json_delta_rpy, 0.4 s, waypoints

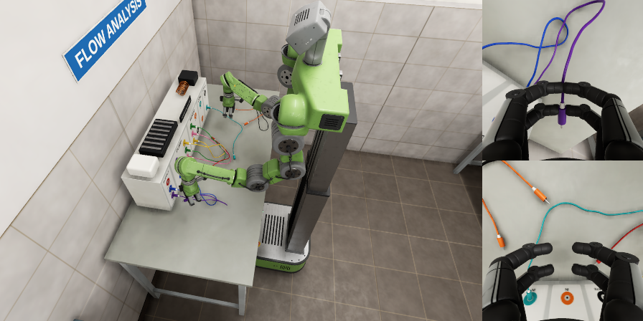R 428 -382 116, 0 1 -100, -2 100 1, 26, tips 18 -21 131, 18 21 131, -18 21 130, -18 -21 130. L 477 260 130, 3 3 -100, -65 76 1, 0, tips 19 5 129, 18 -5 130, -18 -11 128, -18 11 128. Base. Camera 124 901 1284, 11 -62 -78, -98 -18 0

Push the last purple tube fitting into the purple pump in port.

{"right": {"position": {"x": -0.5, "y": -0.5, "z": 0.1}, "rotation": {"roll": 0.0, "pitch": -0.1, "yaw": 0.0}, "thumb": {"thumb_x": 0.0, "thumb_y": 0.1, "thumb_z": 0.0}, "index": {"index_x": 0.0, "index_y": 0.7, "index_z": 0.4}, "middle": {"middle_x": 0.0, "middle_y": 0.1, "middle_z": 0.8}, "ring": {"ring_x": 0.0, "ring_y": 0.3, "ring_z": -0.1}}, "left": {"position": {"x": 3.1, "y": -104.0, "z": 33.1}, "rotation": {"roll": -0.1, "pitch": -0.7, "yaw": -26.3}, "thumb": {"thumb_x": -0.6, "thumb_y": -23.8, "thumb_z": -22.8}, "index": {"index_x": 0.0, "index_y": 35.9, "index_z": -40.0}, "middle": {"middle_x": 0.0, "middle_y": 35.0, "middle_z": -33.0}, "ring": {"ring_x": 0.0, "ring_y": -35.1, "ring_z": -31.9}}, "base": {"forward": 0.1, "left": 0.0, "turn_left": 0.0}}
